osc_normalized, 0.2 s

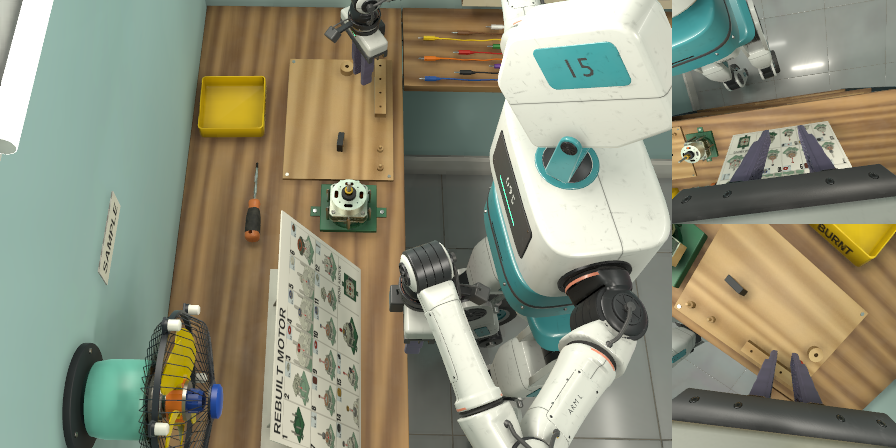R 304 -533 66, 0 0 -100, 34 -94 0, 25. L 339 176 284, 0 0 -100, 16 99 0, 51. Base. Camera 526 628 1578, -6 -46 -89, -99 14 -1

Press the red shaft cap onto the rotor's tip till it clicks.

[-0.051, -0.197, -0.058, 0.010, 0.001, -0.165, 0.61, 0.000, 0.000, 0.000, 0.000, 0.000, 0.000, 0.21, 0.000, 0.000, 0.000]
